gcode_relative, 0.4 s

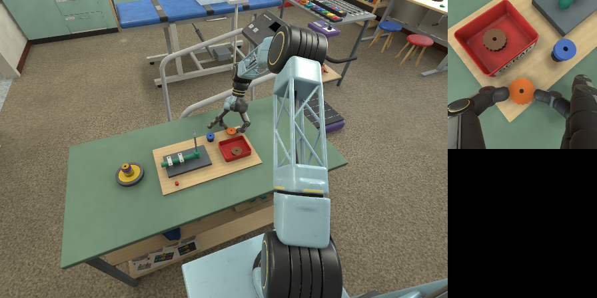R 744 -130 831, -33 30 -89, 65 76 1, 43, tips 0 -36 159, 30 107 171, 0 31 160, -30 109 169. Base. Head -20 50. Camera 13 177 1629, 60 -22 -77, -34 -94 0

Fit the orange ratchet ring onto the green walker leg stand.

G91 G1 X-14.0 Y35.8 Z66.6 A0.0 B0.0 C0.0 S28.5
